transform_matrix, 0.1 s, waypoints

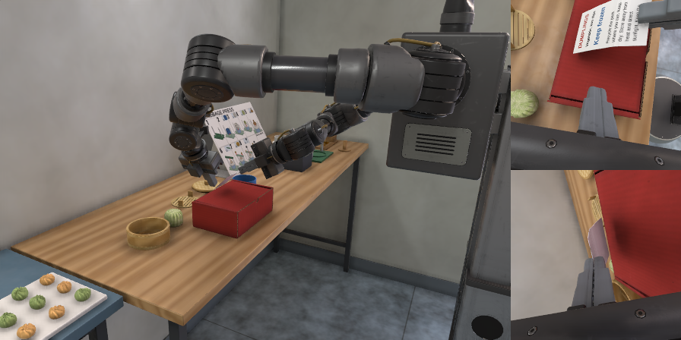R 583 -12 174, 86 0 -51, -51 0 -86, 0. L 625 96 159, 0 -57 -82, -100 0 0, 0. Base. Camera 8 998 549, 44 -84 -31, -88 -47 2
right matrix: 0.004 -0.505 0.863 0.583 -1.000 0.000 0.005 -0.012 -0.002 -0.863 -0.505 0.174; gripper: 0.000
left matrix: 0.002 -1.000 -0.003 0.625 -0.822 0.000 -0.570 0.096 0.570 0.004 -0.822 0.159; gripper: 0.000
base: 0.000 0.000 0.000

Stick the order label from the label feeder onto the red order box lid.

right matrix: 0.004 -0.507 0.862 0.587 -1.000 0.000 0.005 -0.009 -0.002 -0.862 -0.507 0.150
left matrix: 0.005 -1.000 -0.003 0.637 -0.821 -0.003 -0.571 0.054 0.570 0.006 -0.821 0.155
base: -0.001 0.000 0.000
